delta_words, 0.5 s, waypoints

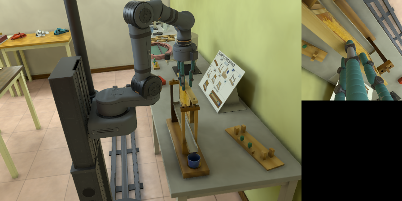R 129 531 1081, 2 100 0, -99 2 -11, 36. Base. Camera 865, -3 49 87, 100 7 0

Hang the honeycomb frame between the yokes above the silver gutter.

R left 20 down 10 near 2 tipleft 1 close 8
